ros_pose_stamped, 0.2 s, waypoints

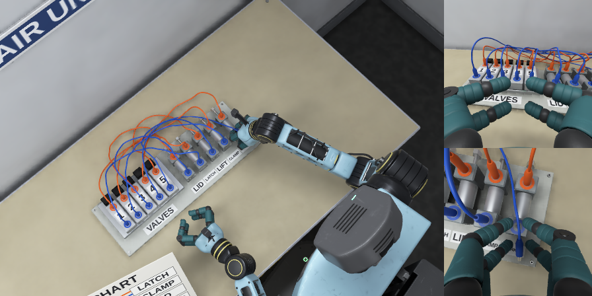R 524 -199 57, 47 3 -88, 5 -100 0, 11, tips 19 -14 131, 19 14 131, -19 19 131, -19 -15 131. L 476 118 123, 98 -7 -18, -7 -100 0, 16, tips 19 16 109, 19 -16 109, -19 -16 109, -19 16 109. Base. Camera 124 274 1703, 24 -23 -94, -78 -62 -4
right_pose: {position: {x: 0.5238, y: -0.1988, z: 0.0570}, orientation: {x: -0.970, y: -0.023, z: -0.243, w: 0.007}}
right_gripper: {position: 0.0113}
right_thumb: {thumb_x: 0.0186, thumb_y: -0.0139, thumb_z: 0.1309}
right_index: {index_x: 0.0186, index_y: 0.0136, index_z: 0.1312}
right_middle: {middle_x: -0.0186, middle_y: 0.0188, middle_z: 0.1313}
right_ring: {ring_x: -0.0186, ring_y: -0.0154, ring_z: 0.1314}
left_pose: {position: {x: 0.4757, y: 0.1180, z: 0.1227}, orientation: {x: 0.769, y: -0.028, z: 0.638, w: 0.025}}
left_gripper: {position: 0.0162}
left_thumb: {thumb_x: 0.0186, thumb_y: 0.0164, thumb_z: 0.1092}
left_index: {index_x: 0.0186, index_y: -0.0161, index_z: 0.1088}
left_middle: {middle_x: -0.0186, middle_y: -0.0159, middle_z: 0.1092}
left_ring: {ring_x: -0.0186, ring_y: 0.0165, ring_z: 0.1089}
base: {forward: 0.0000, left: 0.0000, turn_left: 0.000}

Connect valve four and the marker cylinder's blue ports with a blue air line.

right_pose: {position: {x: 0.5250, y: -0.1978, z: 0.0561}, orientation: {x: -0.978, y: -0.028, z: -0.208, w: 0.008}}
right_gripper: {position: 0.0118}
right_thumb: {thumb_x: 0.0186, thumb_y: -0.0144, thumb_z: 0.1308}
right_index: {index_x: 0.0186, index_y: 0.0135, index_z: 0.1312}
right_middle: {middle_x: -0.0186, middle_y: 0.0187, middle_z: 0.1313}
right_ring: {ring_x: -0.0186, ring_y: -0.0153, ring_z: 0.1315}
left_pose: {position: {x: 0.4758, y: 0.1182, z: 0.1236}, orientation: {x: 0.769, y: -0.028, z: 0.638, w: 0.025}}
left_gripper: {position: 0.0167}
left_thumb: {thumb_x: 0.0186, thumb_y: 0.0165, thumb_z: 0.1093}
left_index: {index_x: 0.0186, index_y: -0.0169, index_z: 0.1088}
left_middle: {middle_x: -0.0186, middle_y: -0.0162, middle_z: 0.1094}
left_ring: {ring_x: -0.0186, ring_y: 0.0162, ring_z: 0.1088}
base: {forward: 0.0000, left: -0.0002, turn_left: 0.000}
